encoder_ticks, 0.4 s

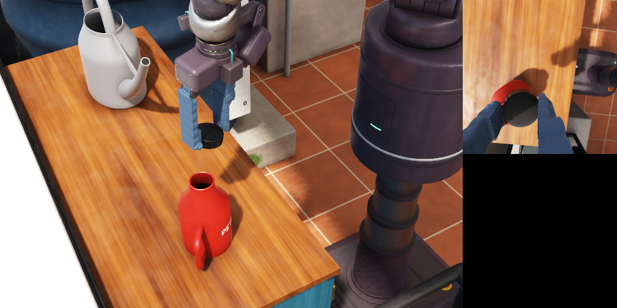R joints -35 9 26 20 -53 25 -79, 534 30 244, -3 -11 -99, -96 -28 5, 55. Torso joints 311. Camera 880 789 949, -32 -66 -69, -88 47 -4
1652,2147,2342,2272,1442,2333,1145,55,311

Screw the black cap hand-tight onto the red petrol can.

1534,2202,2325,2198,1556,2379,674,45,311
